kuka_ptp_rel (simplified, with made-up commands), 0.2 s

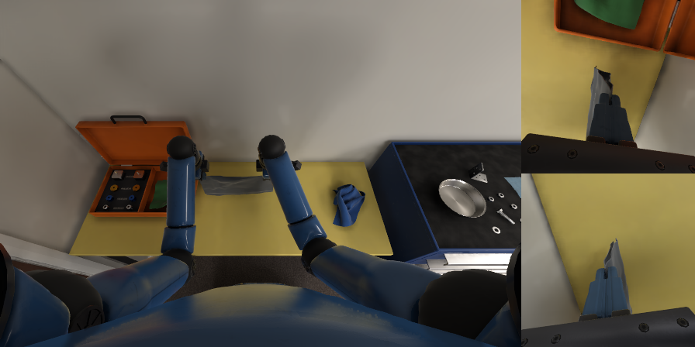R joints -24 18 97 -5 -104 -68, 538 -31 188, 20 0 -98, -98 -1 -20, 3. L joints 1 12 105 0 -106 -91, 536 224 188, 20 0 -98, 98 0 20, 2. Torso joints 775. Base. Head 0 57. Camera 100 0 887, 54 0 -84, 0 -100 0

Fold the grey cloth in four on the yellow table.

R: PTP_REL {A1 -0.01, A2 -0.03, A3 0.08, A4 -0.01, A5 -0.03, A6 0.01}
R: GRIP(5.9)
L: PTP_REL {A1 0.00, A2 -0.04, A3 0.08, A4 0.00, A5 -0.02, A6 0.00}
L: GRIP(0.0)
